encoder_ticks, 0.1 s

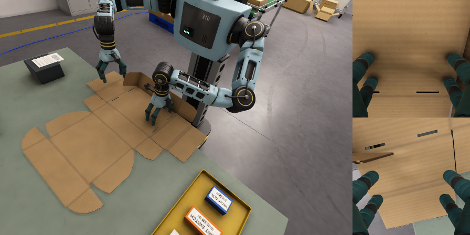R joints 74 58 -78 112 82 -81 64, 462 -202 873, 10 14 -99, 98 -21 7, 81, tips 19 -49 131, 19 49 131, -19 48 131, -19 -49 131. L joints 52 28 -63 102 58 -102 63, 439 87 816, 1 -1 -100, -100 -1 -1, 93, tips 18 54 131, 19 -55 132, -19 -56 131, -19 55 131. Torso joints 642. Base. Camera 833 415 1404, -56 -33 -76, -64 76 13
2887,2713,1158,3318,2978,1123,2774,81,19,-49,131,19,49,131,-19,48,131,-19,-49,131,2638,2369,1336,3214,2713,886,2763,93,18,54,131,19,-55,132,-19,-56,131,-19,55,131,642,0,0,2048

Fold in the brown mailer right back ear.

2879,2753,1200,3223,3131,1194,2828,81,18,-49,131,19,49,131,-19,49,131,-19,-49,131,2634,2370,1328,3212,2703,895,2757,94,18,55,131,19,-55,132,-19,-54,132,-19,53,132,642,0,0,2048
